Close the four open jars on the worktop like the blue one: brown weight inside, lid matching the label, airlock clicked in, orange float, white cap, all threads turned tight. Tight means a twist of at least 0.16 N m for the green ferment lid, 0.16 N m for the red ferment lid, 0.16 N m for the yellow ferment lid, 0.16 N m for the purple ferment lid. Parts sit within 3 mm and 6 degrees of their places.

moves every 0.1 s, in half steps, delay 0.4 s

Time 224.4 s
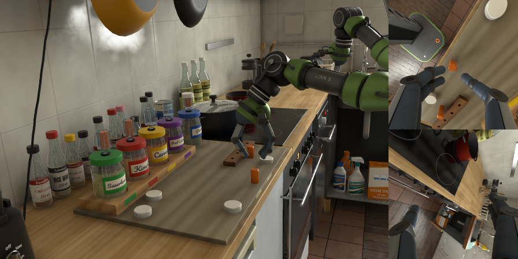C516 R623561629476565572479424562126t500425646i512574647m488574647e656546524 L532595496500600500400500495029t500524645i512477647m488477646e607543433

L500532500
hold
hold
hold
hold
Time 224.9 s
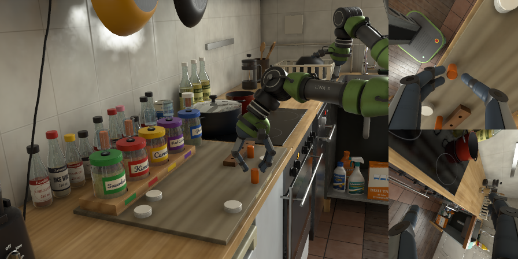C516 R623561629476565572479424562126t500425646i512574647m488574647e656546524 L532606496500600500400500495029t500524645i512477647m488477646e607543433

Lt500497501i500505500m500504501
Lt500496501m500504501
Lt500496500i500505500m500505500
Lt500494500i500506500m500506500
Lt500494500i500505500m500506500
Lt500495500i500506500m500506500
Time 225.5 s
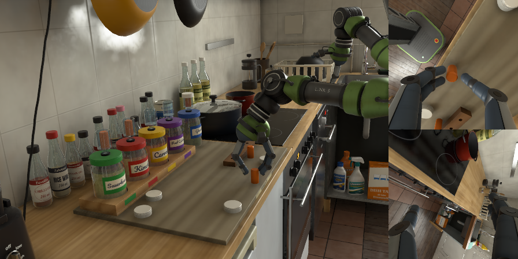C516 R623561629476565572479424562126t500425646i512574647m488574647e656546524 L532606496500600500400500495024t500521646i512480647m488480647e607543433

Lt500500499i500501500m500503500
Lt500496498i500503498m500503498
Lt500492497i500505498m500505498
Lt500490496i500507497m500507497
Lt500491497
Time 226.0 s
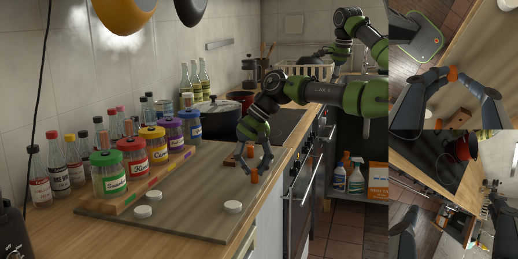C516 R623561629476565572479424562126t500425646i512574647m488574647e656546524 L532606496500600500400500495015t500517646i512485647m488485648e607543433

hold
L500496500
L496484502
L487468506500502500500
L463444515
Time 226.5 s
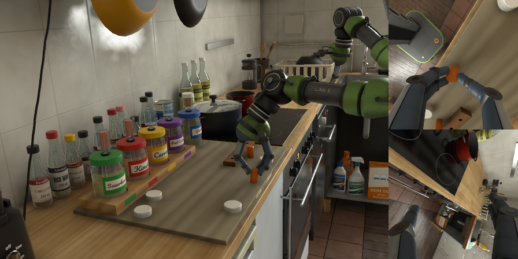C516 R623561629476565572479424562126t500425646i512574647m488574647e656546524 L532606496500600500400500495012t500515645i512485647m488486647e607543433

L438422528
L414408539
L402402545500502500500
L395402546
L394402546
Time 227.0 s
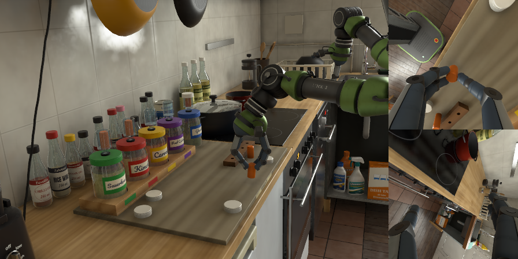C516 R624561629476565572479424562126t500425646i512574647m488574647e656546524 L526598499500600500400500496012t500515645i512485647m488486647e605545437

L392404547
L392404547500502500500
L390406548
L390408548
L388410549
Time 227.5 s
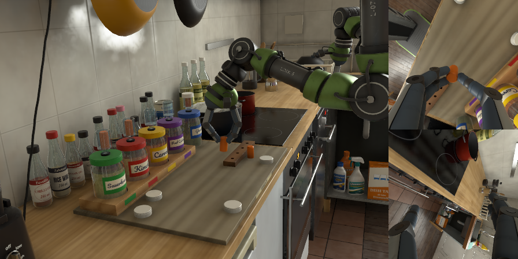C516 R623561629476565572479424562126t500425646i512574647m488574647e656546524 L508581507501600500400501497012t500515645i512485647m488486647e589549455

L386412550
L385416551502502499500
L383422552
L381432553
L383448552
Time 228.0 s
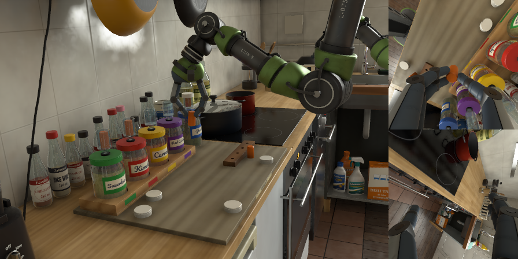C516 R623561629476565572479424562126t500425646i512574647m488574647e656546524 L486564517501600500400501497012t500515645i512485647m488486647e566547472

L406476540501502502500
L438500528
L468512513
hold
hold
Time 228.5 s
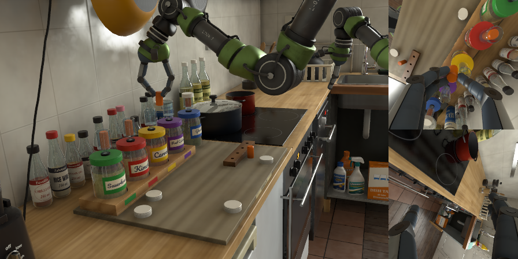C516 R623561629476565572479424562126t500425646i512574647m488574647e656546524 L462552528502600500400502499012t500515645i512485647m488486647e544536485

hold
hold
hold
hold
L502498499
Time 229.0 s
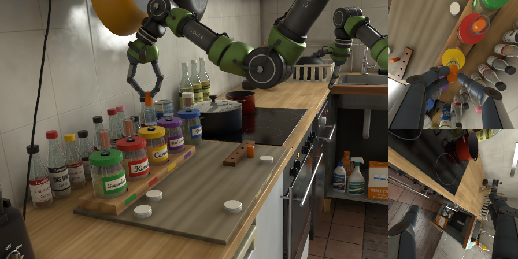C516 R623561629476565572479424562126t500425646i512574647m488574647e656546524 L459554529501600500400501499012t500515645i512485647m488486647e542535486

hold
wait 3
L504498498
hold
hold
hold
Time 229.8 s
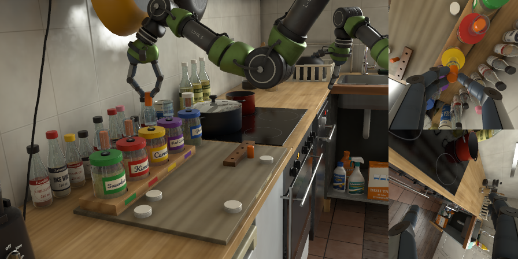C516 R623561629476565572479424562126t500425646i512574647m488574647e656546524 L459554529501600500400501499012t500515645i512485647m488486647e542535486

hold
L500504500499500494500
L500512500499500489500
L498530501498500487500
L500546500499500489500
L500548500
L501538497
L501524497
hold
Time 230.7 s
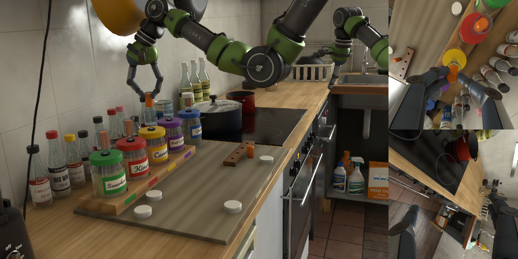C516 R623561629476565572479424562126t500425646i512574647m488574647e656546524 L459558529507600500400507499012t500515645i512485647m488486647e541534487

hold
hold
hold
Lt500497499i500504499m500504499
Lt500500501i500501500m500501500
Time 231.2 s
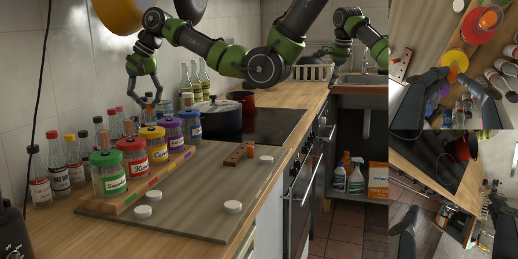C516 R623561629476565572479424562126t500425646i512574647m488574647e656546524 L459563529508600500400508499012t500515645i512485647m488486647e541535486

Lt500501500i500498500m500498500
Lt500502500i500497500m500497500
Lt500503499i500496500m500496500
Lt500507500i500493500m500492500
Lm500494500
hold
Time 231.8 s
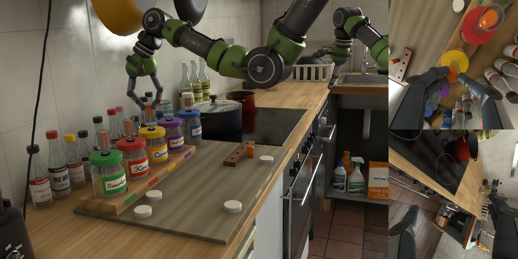C516 R623561629476565572479424562126t500425646i512574647m488574647e656546524 L459563529508600500400508499017t500518645i512483647m488483647e541535486

Li500499500
hold
L506490499
L512474501
L536468505
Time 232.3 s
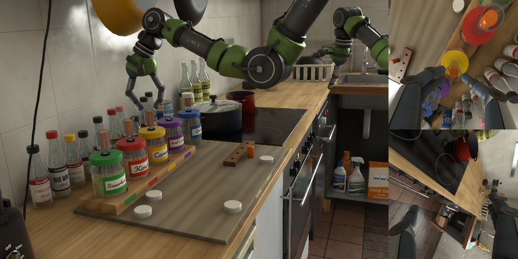C516 R623561629476565572479424562126t500425646i512574647m488574647e656546524 L459563529508600500400508499030t500524646i512477647m488477647e541535486

L573472514501500502500
L610490521
L635512526500500504500
L644534527
L645548526500498504500
L643558525
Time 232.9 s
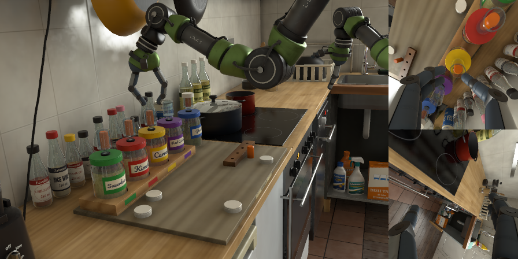C516 R623561629476565572479424562126t500425646i512574647m488574647e656546524 L467559531507600500400507499030t500524646i512477647m488477647e546537486

L641564526
L638570525501500502500
L636572526499500503500
L636574524
L636576524499500503500
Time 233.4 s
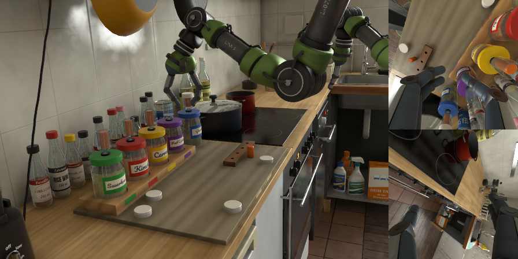C516 R623561629476565572479424562126t500425646i512574647m488574647e656546524 L492566536505600500400505498030t500524646i512477647m488477647e565545479

L633578523501500502500
L628580523502500504500
L611574518
L585562515501500502500
L555544509
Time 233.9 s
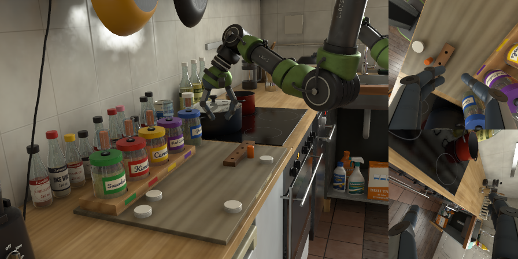C516 R623561629476565572479424562126t500425646i512574647m488574647e656546524 L518581541502600499400502498030t500524646i512477647m488477647e578549470

L530526503
L513512500500500500500
hold
hold
hold
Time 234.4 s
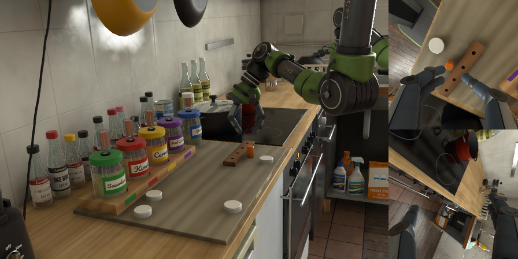C516 R623561629476565572479424562126t500425646i512574647m488574647e656546524 L536593545501600500400501498030t500524646i512477647m488477647e582549464

L502508499
L501522497
L499544498501498502500
L499560498
L499560498
L501550497
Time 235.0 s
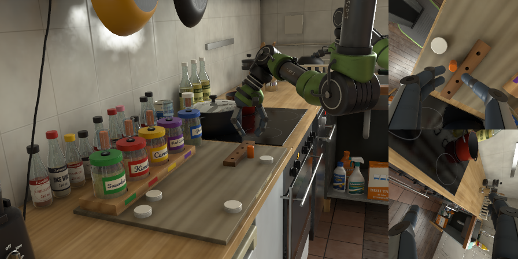C516 R623561629476565572479424562126t500425646i512574647m488574647e656546524 L537595545501600500400501498030t500524646i512477647m488477647e582549464

L501530497
hold
hold
hold
L502500499
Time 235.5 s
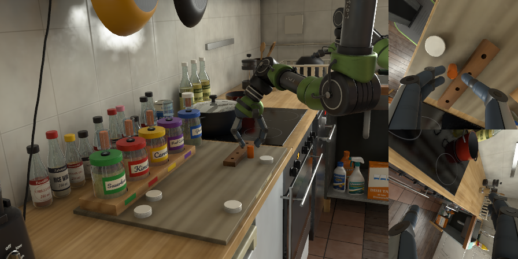C516 R623561629476565572479424562126t500425646i512574647m488574647e656546524 L537605545500600500400500497030t500524646i512477647m488477647e583549464

hold
Lt500496500i500505500m500506500
Lt500495500i500506500
Lt500495500i500506500m500507500
Lt500495500i500506500m500507499
Lt500495500i500506500m500507499
Lt500495500i500506500m500506500
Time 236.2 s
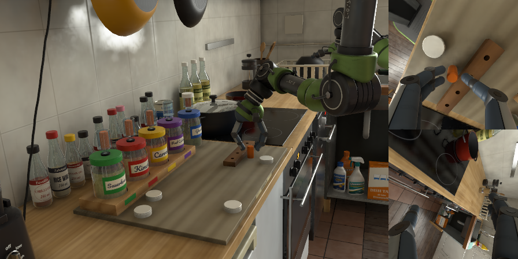C516 R623561629476565572479424562126t500425646i512574647m488574647e656546524 L537606545500600500400500497026t500522646i512479647m488479647e583549464

Lt500500499i500503500m500501500
Lt500496498i500503498m500503498
Lt500492497i500505497m500506497
Lt500491497i500505497
Lt500493498i500504499
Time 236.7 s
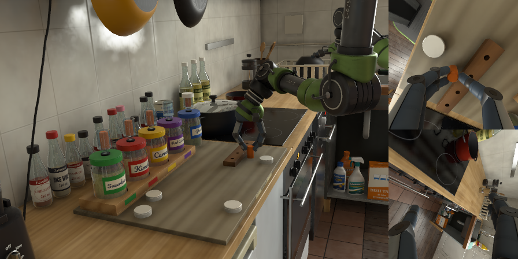C516 R623561629476565572479424562126t500425646i512574647m488574647e656546524 L537606545500600500400500497014t500518646i512486648m488486648e583549464

hold
L501496497
L501484497i500505498
L499466498
L493432499
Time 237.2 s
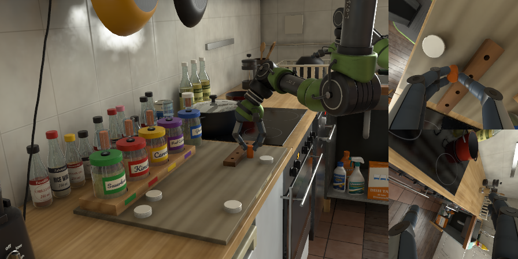C516 R623561629476565572479424562126t500425646i512574647m488574647e656546524 L537606545500600500400500497013t500516645i512486647m488486647e583549464

L487402500i500505498
L473380504
L461370506
L444372507t500493498m500506498
L429376510499500498500i500506498
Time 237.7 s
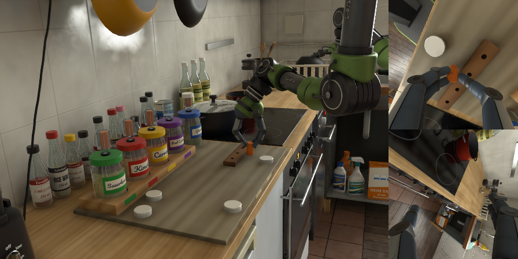C516 R623561629476565572479424562126t500425646i512574647m488574647e656546524 L536600545500600500400500497013t500516645i512486647m488486647e582549464

L416386509t500492497m500507497
L403394511
L393404513
L383414516
L376426515500500500500
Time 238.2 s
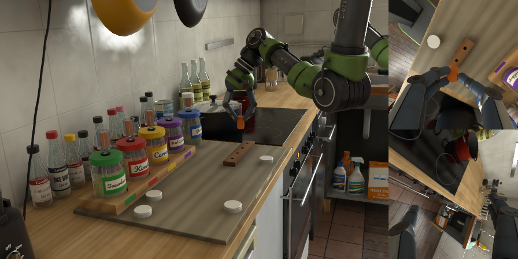C516 R623561629476565572479424562126t500425646i512574647m488574647e656546524 L525574547501600500400501497013t500516645i512487647m488486647e577548474

L373436517
L366446517
L365454518502500499500
L365468518
L370480516t500492497i500507497
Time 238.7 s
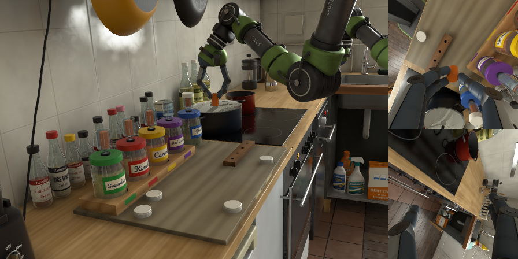C516 R623561629476565572479424562126t500425646i512574647m488574647e656546524 L503558550501600500400501497012t500516645i512487647m488486646e564542488

L395496512
L424506508
L458508505i500507498
hold
hold
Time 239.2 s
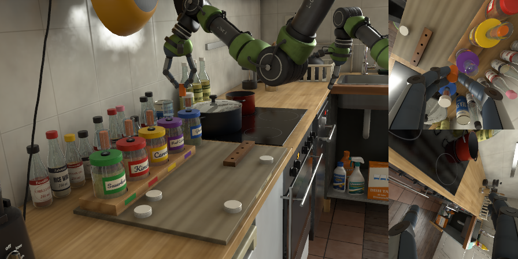C516 R623561629476565572479424562126t500425646i512574647m488574647e656546524 L479552554502600500400502497012t500516645i512487646m488486646e548533498

hold
hold
hold
hold
hold
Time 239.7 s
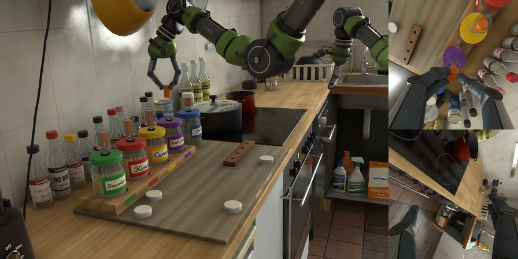C516 R623561629476565572479424562126t500425646i512574647m488574647e656546524 L472554555502600500400502497012t500516645i512487647m488486646e545531498

hold
L500506496500500496500
L499516494499500494500
L499534494498500492500
L499546494
L500546496
L501538497
L502522499
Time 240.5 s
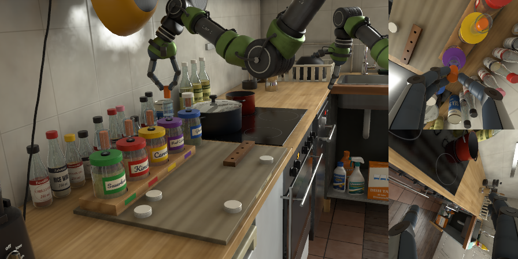C516 R623561629476565572479424562126t500425646i512574647m488574647e656546524 L471556554504600500400504497012t500516645i512487647m488486646e544531498

hold
hold
hold
L501500497
hold
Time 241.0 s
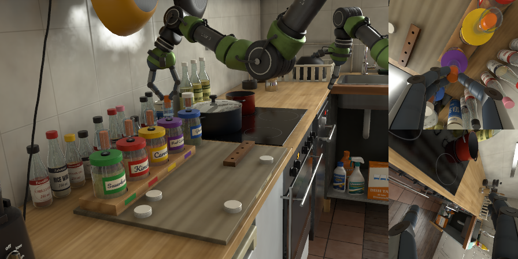C516 R623561629476565572479424562126t500425646i512574647m488574647e656546524 L471563554506600500400506497012t500516645i512487647m488486646e545532497

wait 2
Lt500496499i500504499m500504499
Lt500501500i500501500m500501500
Lt500502500i500499500m500499500
Lt500502500i500497500m500497500
Lt500503500i500496500m500496500
Lt500507500i500490500m500491500
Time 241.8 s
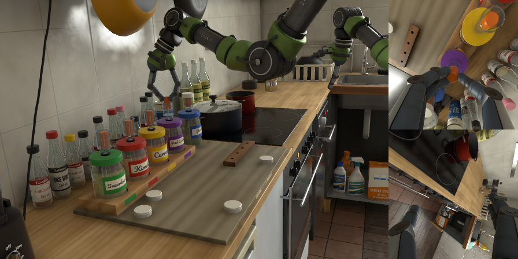C516 R623561629476565572479424562126t500425646i512574647m488574647e656546524 L471563554506600500400506497013t500516645i512486647m488486647e545532497

Lt500515500i500483500m500484500
Lt500514500i500484500m500484500
hold
hold
hold
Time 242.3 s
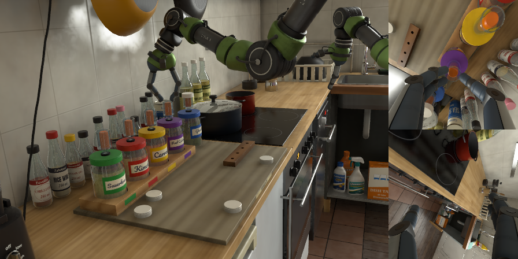C516 R623561629476565572479424562126t500425646i512574647m488574647e656546524 L471563554506600500400506497026t500523646i512479647m488479647e545532497

Lt500501500
L504492494500496500500
L508484485500492500500
L519482460500484500500
L535492425501478502500
L547508395501472502500
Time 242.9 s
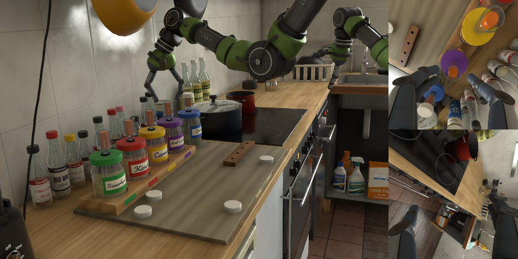C516 R623561629476565572479424562126t500425646i512574647m488574647e656546524 L471563554506600500400506497052t500535645i512466647m488466647e545532497

L558526375499470503500
L560536365499470503500
L561544364498472501500
L560548365498474501500
L560552367498474501500
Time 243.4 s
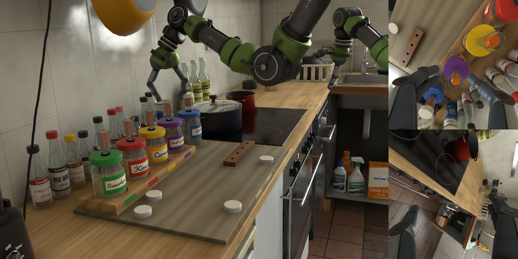C516 R623562629476565572479424562126t500425646i512574647m488574647e656546524 L476562543505600501401505485053t500535645i512466647m488465647e551538489

L560554367498474501500
L561556369498474501500
L561556369498474501500
L560558370498476501500
L560560370498476501500
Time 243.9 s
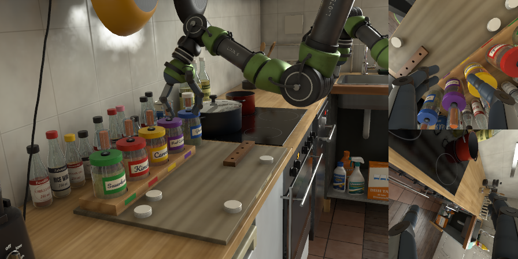C516 R623561629476565572479424562126t500425646i512574647m488574647e656546524 L487571517503600501406504467053t500535645i512466647m488465647e567547472

L560560371499476503500
L560562371499474503500
L560564371497474504500
L559564374496472502500
L557566378496472502500
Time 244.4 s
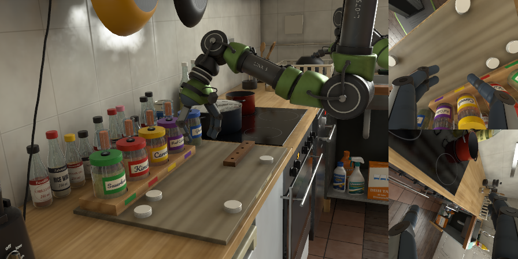C516 R623561629476565572479424562126t500425646i512574647m488574647e656546524 L500583490502600501413503450053t500535645i512466647m488465647e587550457

L549560394498472501500
L537550420498476501500
L525534450498482501500
hold
L506508488498494501500
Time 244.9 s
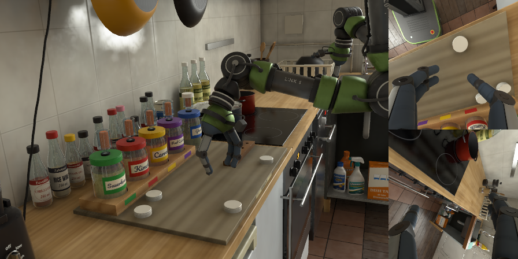C516 R623561629476565572479424562126t500425646i512574647m488574647e656546524 L510595468501600501423501437053t500536645i512466647m488465647e606547452

hold
hold
L502500499
hold
hold
